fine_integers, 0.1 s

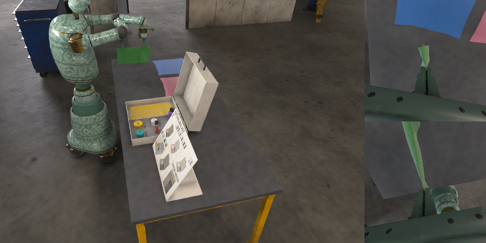R 372 103 221, -1 0 -100, 0 -100 0, 2. L 560 103 221, 0 -1 -100, 0 -100 1, 2. Base. Camera 287 -2173 1160, 21 76 -61, 97 -25 1
37166,10284,22087,31390,64,-183,218,56048,10337,22123,31328,-40,42,212,0,0,0

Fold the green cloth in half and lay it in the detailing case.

37221,10066,22058,31412,70,-181,241,56070,10187,22157,31349,-30,41,226,-1,-1652,-1
